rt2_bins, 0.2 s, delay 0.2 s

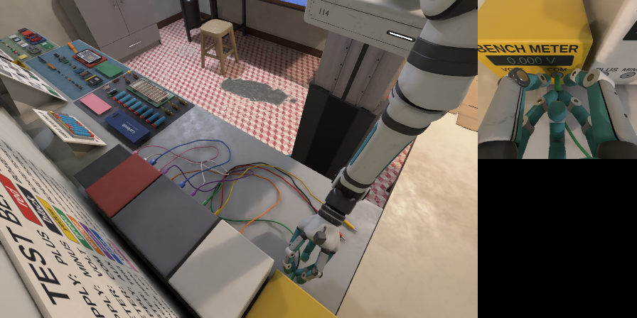R 567 259 51, 82 10 -56, -38 -64 -67, 23, tips 0 -29 147, 27 -9 146, 4 7 146, 12 -17 93, -7 -1 146. Base. Camera 733 250 669, -40 -45 -80, -72 70 -3

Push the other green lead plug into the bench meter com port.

0 129 128 127 128 128 128 223 128 128 128 128 128 128 128 128 128 128 128 128 128 128 128 128 128 128
